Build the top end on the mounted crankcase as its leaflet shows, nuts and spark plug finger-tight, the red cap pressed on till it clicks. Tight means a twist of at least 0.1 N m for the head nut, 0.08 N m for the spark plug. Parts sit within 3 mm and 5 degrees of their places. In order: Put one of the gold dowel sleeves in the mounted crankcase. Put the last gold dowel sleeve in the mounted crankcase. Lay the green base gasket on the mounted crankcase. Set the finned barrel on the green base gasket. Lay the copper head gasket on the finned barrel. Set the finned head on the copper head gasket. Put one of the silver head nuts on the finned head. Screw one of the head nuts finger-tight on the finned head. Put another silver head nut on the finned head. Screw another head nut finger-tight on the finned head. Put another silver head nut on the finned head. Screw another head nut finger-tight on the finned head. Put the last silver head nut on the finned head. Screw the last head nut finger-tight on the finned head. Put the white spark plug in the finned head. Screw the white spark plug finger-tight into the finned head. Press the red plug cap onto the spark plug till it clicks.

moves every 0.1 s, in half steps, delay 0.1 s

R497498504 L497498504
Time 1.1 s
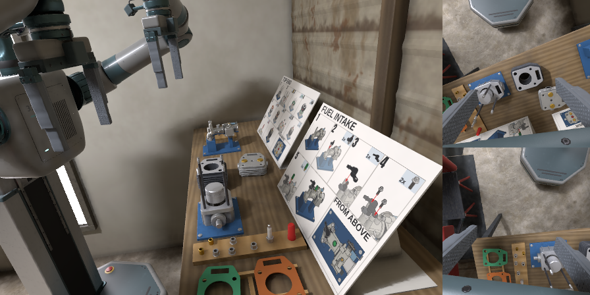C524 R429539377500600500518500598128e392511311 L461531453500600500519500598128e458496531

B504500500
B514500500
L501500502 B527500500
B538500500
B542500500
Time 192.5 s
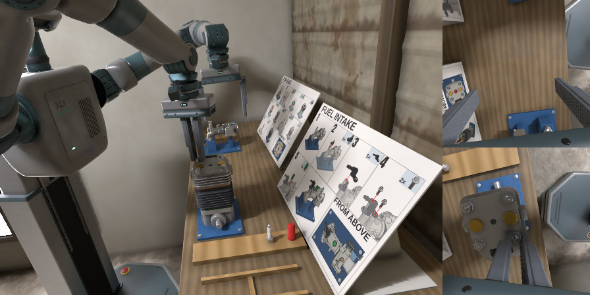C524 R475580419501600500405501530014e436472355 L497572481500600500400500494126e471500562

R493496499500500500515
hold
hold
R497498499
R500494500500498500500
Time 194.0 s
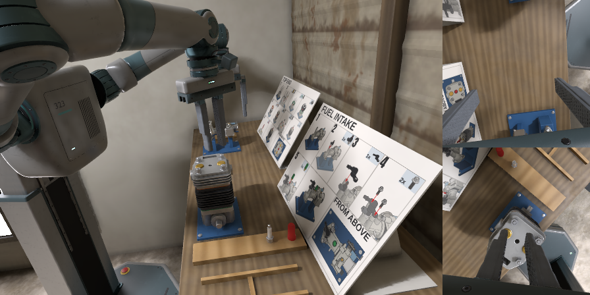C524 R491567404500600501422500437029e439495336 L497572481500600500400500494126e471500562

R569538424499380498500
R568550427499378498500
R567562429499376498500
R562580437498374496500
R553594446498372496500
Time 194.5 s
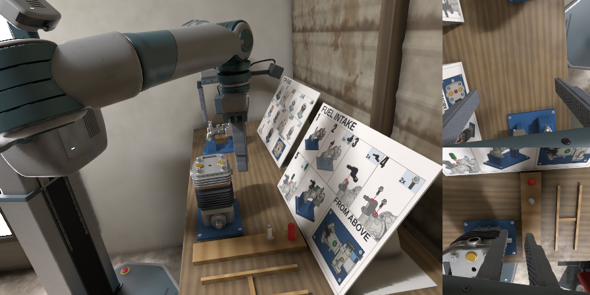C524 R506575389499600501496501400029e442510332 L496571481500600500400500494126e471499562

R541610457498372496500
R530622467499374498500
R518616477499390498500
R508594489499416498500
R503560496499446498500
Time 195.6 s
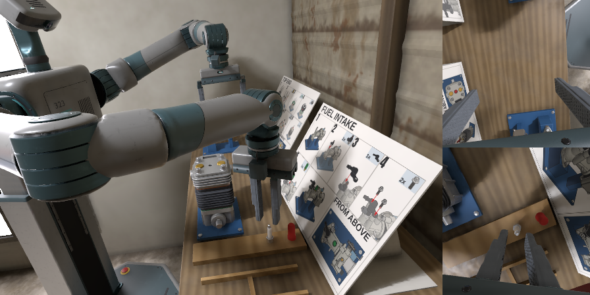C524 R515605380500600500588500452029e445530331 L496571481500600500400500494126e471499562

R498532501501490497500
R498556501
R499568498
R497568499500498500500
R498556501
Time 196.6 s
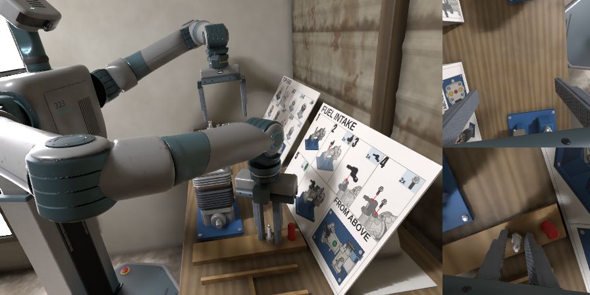C524 R515620380500600500590500456029e445538332 L497571481500600500400500494126e471499562

R497500499500500500471
hold
hold
R497494499
R497474499500496500500
R496448502500488500500
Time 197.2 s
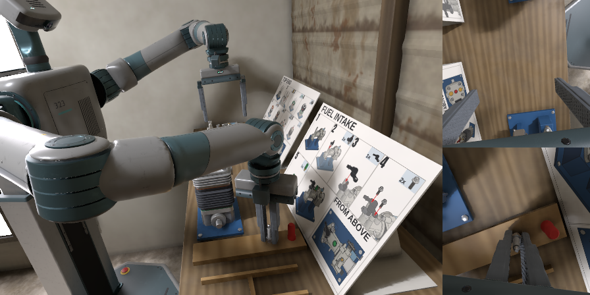C524 R515620380500600500590500456015e445539332 L497571481500600500400500494126e471499562

R489406510500454500500
R479376520500416500500
R463360537500384500500
R448364552498368501500
R441372560498360501500
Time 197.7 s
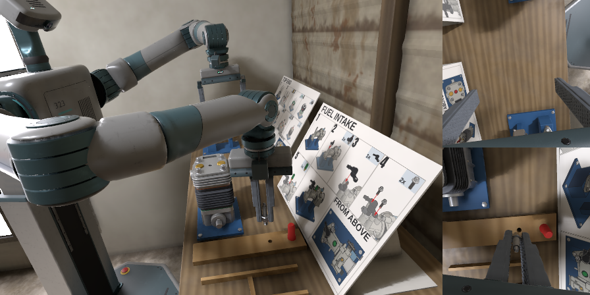C524 R513602382501600500600499492015e444530330 L496571481500600500400500494126e471499562

R435380562498358501500e497438508
R435384562498356501500
R435386562498358501500
R435388565499356503500
R433390566499356503500
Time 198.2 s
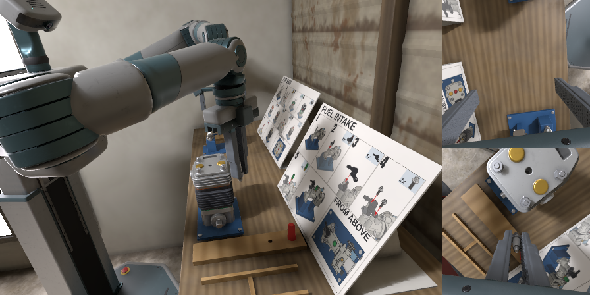C524 R501578394501600500561500579015e443517331 L497571481500600500400500494126e471500562

R426406574499356503500
R421434579500358500500e516474530
R433498566500366500500
R452556547500380500500
R473582523499412503500
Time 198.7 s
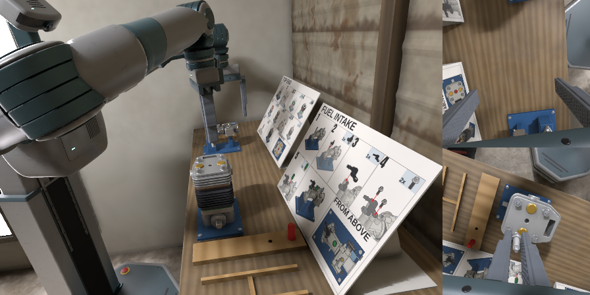C524 R487562409501600500467501594015e445511336 L496571481500600500400500494126e471500562

R487574509501442502500
R495544503
hold
hold
hold
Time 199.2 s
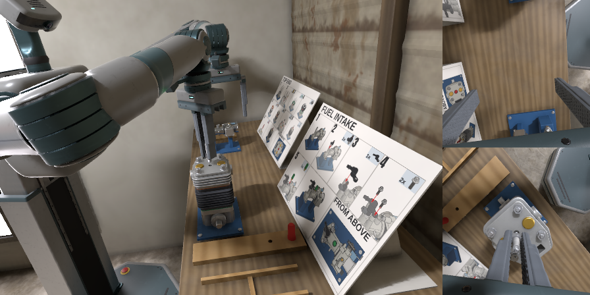C524 R484575412500600500431500572015e447520336 L497571481500600500400500494126e471500562

hold
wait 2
R497502499
R497506499
R497512499499498498500
R497514499
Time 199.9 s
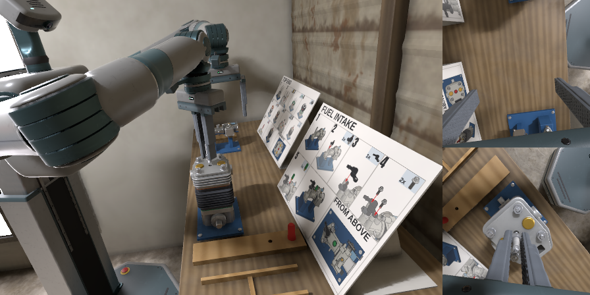C524 R484575412500600500431500572015e447520336 L497571481500600500400500494126e471500562

R497516499
R497514499500508500500
R496510497500546500500
R497504499500590500500e496490497
R497500499500626500500
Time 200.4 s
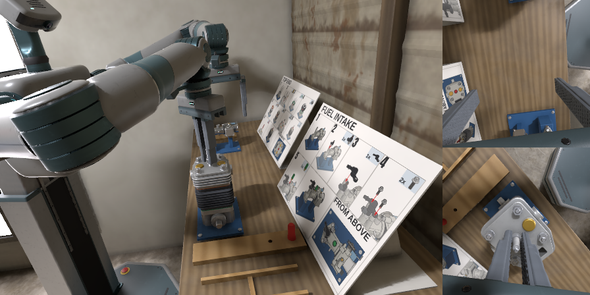C524 R484578412500600500435500576015e447522335 L497571481500600500400500494126e471500562

R496498497501642502500
R496498497501648502500
R496498497501648502500e497482499
R496498497500648500500
R496498497500648500500
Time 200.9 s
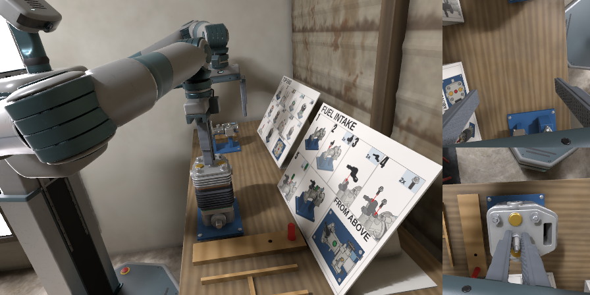C524 R484579412500600500523500597015e446519335 L497571481500600500400500494126e471500562

R497498499500650500500
R497498499502652499500e496480502
R497498499502654499500
R497498499502654499500
R497498499502656499500e494474501
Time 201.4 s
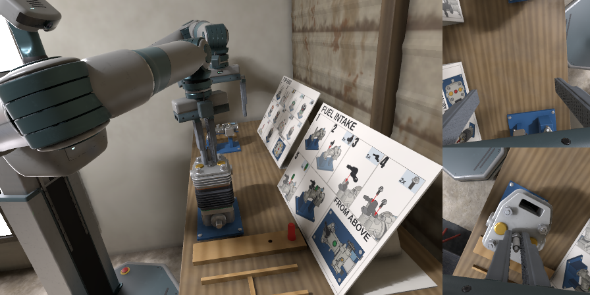C524 R484579412500600500596500528015e446514336 L497571481500600500400500494126e471500562

R497498499502656499500
R497498499502656499500
R497498499502656499500
R497498499500656500500e496474505
R497498499500656500500
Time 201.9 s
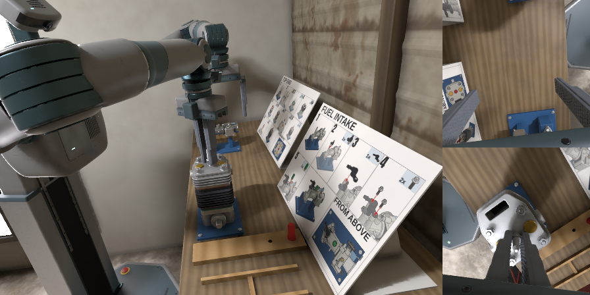C524 R484579412500600500569500428015e445509336 L497571481500600500400500494126e471500562

R497498499500656500500
R497498499502656499500
R497498499502654499500e494472505
R497498499502654499500
R497498499502656499500
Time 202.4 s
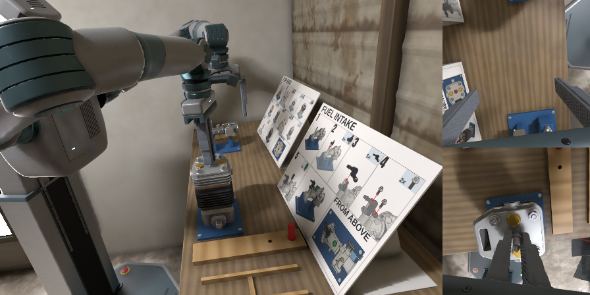C524 R484579412500600500468500405015e443503337 L497571481500600500400500494126e471500562

R497498499501656502500e495466512
R497498499501656502500
R497496499501654502500
R497496499500626500500
R497496499500578500500
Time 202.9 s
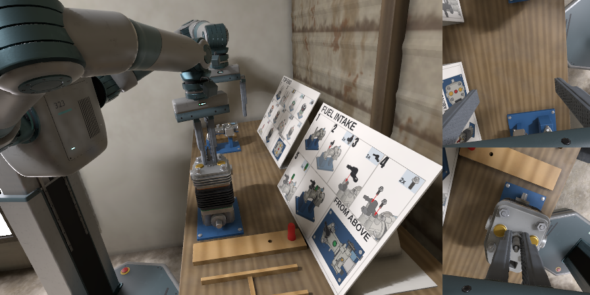C524 R484579412500600500401500484015e442496339 L497571481500600500400500494126e471499562

R497496499500536500500
hold
hold
hold
R497496499500452500515
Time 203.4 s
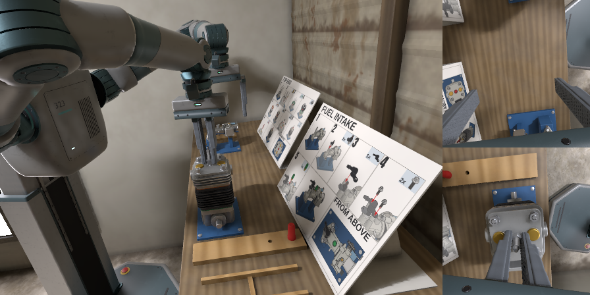C524 R484579412500600500402500519015e441494340 L497571481500600500400500494126e471499562

R497496499500402500509
R497498499500364500500e508534489
R497500499500350500500
R497500499499346498500
R497498499499344498500
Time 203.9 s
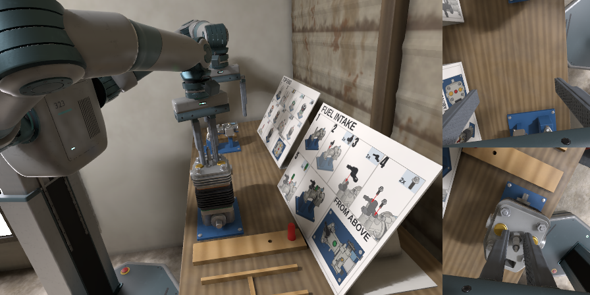C524 R484579412500600500409500459024e442498338 L497571481500600500400500494126e471500562

R497498499499344498500
R497498499500344500500e508532494
R497500499500344500500
R497498499500344500500
R497500499500346500500
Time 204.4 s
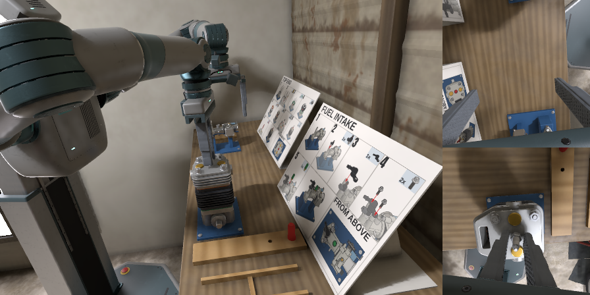C524 R484578412500600500495500400024e444505337 L497571481500600500400500494126e471500562

R497498499500346500500e507530496
R497498499499344498500
R497498499499344498500
R498498501499344498500
R498498501500344500500e507526501
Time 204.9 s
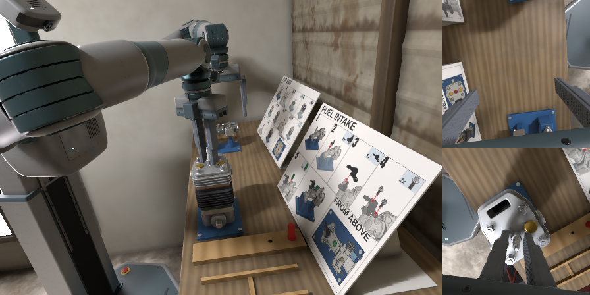C524 R483578412500600500586500449024e445510336 L497571481500600500400500494126e471499562

R499498498500344500500
R497498499500346500500
R497498499500348500500
R497498499499350498500e506520504
R498498501499350498500
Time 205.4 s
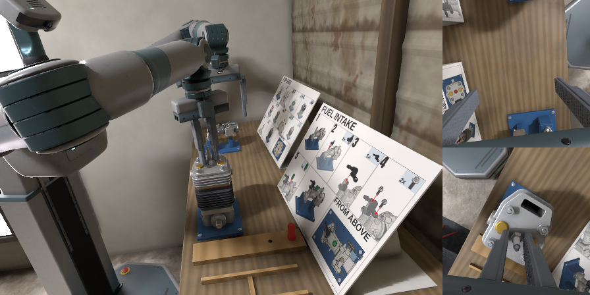C524 R484578412500600500585500552024e446516335 L497571481500600500400500494126e471500562

R497498499499350498500
R497498499497352499500
R497500499497354499500
R497500499498386501500e506516504
R497498499500430500500
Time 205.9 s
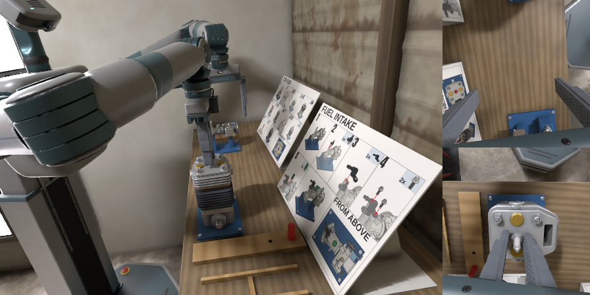C524 R484578412500600500498500600024e447520335 L497571481500600500400500494126e471500562

hold
hold
hold
hold
R498498501500546500476
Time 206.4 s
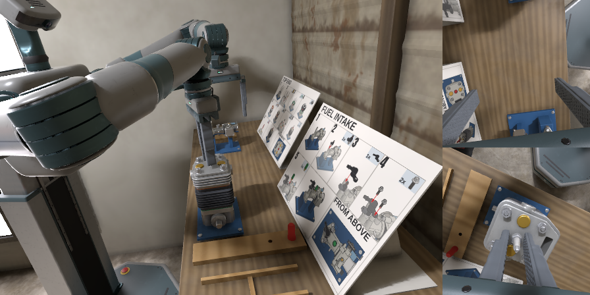C524 R483578412500600500467500595024e447521335 L497571481500600500400500494126e471499562

R498498501500592500500
R498498501500630500500e500484504
R497498499500644500500
R497498499500646500500
R497498499500648500500e496480500
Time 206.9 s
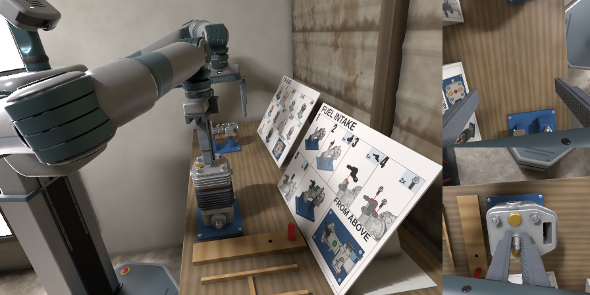C524 R484578412500600500525500597015e447519335 L496571481500600500400500494126e471499562

R497498499501650502500
R497498499501652502500
R496498497501654502500e496480500
R496498497500654500500
R496498497500656500500
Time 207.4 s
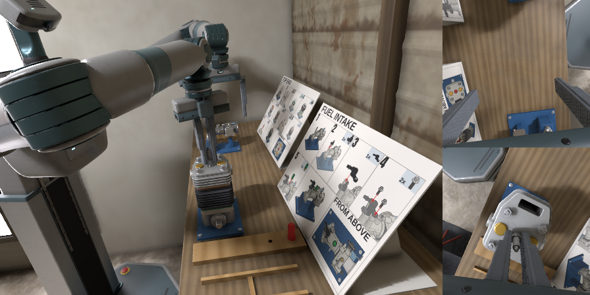C524 R484578412500600500597500526015e446514336 L497571481500600500400500494126e471500562

R496498497500656500500e495474503
R496498497500656500500
R496498497500656500500
R496498497500656500500
R497498499500656500500e496472505
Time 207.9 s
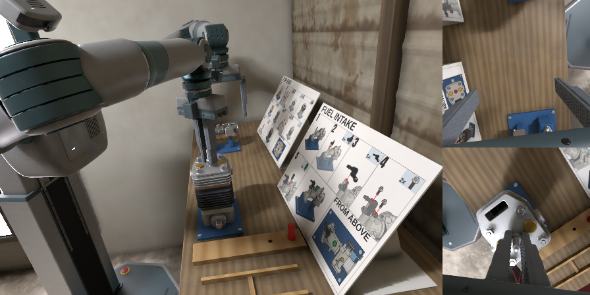C524 R484579412500600500568500426015e445509336 L497571481500600500400500494126e471500562

R497498499500656500500
R497498499500656500500
R496498500502656499500e495472507
R496498500502654499500
R496498500502654499500
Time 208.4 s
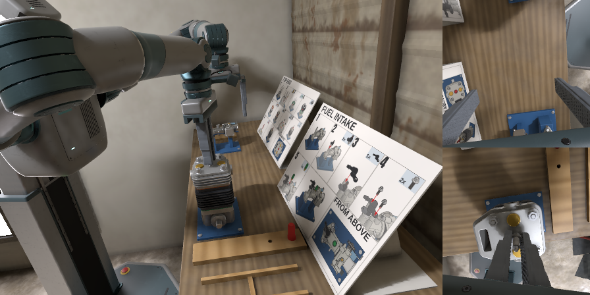C524 R484579412500600500466500406015e443503337 L497571481500600500400500494126e471499562

R496498500501656502500e495468512
R496498500501656502500
R496498500501654502500
R496498500500620500500
R497498499500574500500
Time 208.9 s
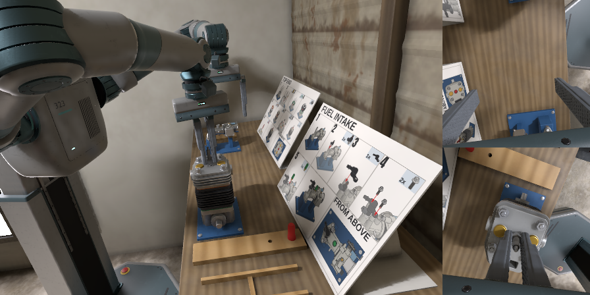C524 R484579412500600500401500487015e442496339 L497571481500600500400500494126e471500562

hold
hold
hold
hold
R497498499500452500515
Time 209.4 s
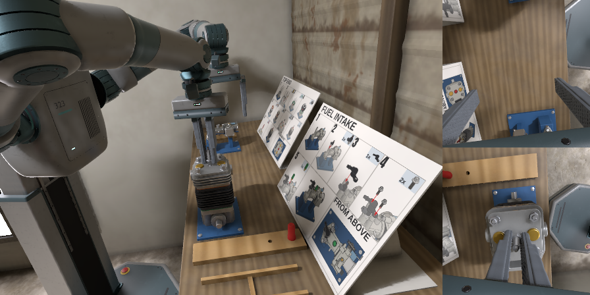C524 R484579412500600499402500519015e441494340 L497571481500600500400500494126e471500562

R497498499500404500509e506522495
R497498499500364500500
R498498501500350500500
R497500499500346500500
R498500501500344500500
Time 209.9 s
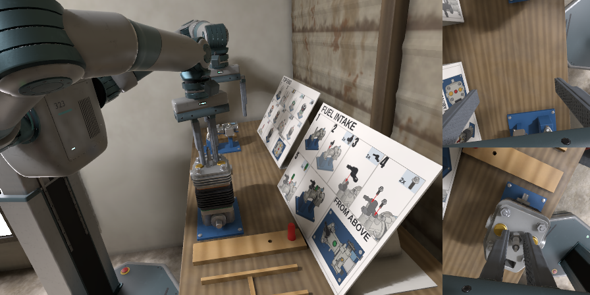C524 R484579412500600500409500459024e442498338 L496571481500600500400500494126e471500562

R497498499499344498500e508532494
R497498499499344498500
R497498499499344498500
R497498499500344500500
R497498499500344500500
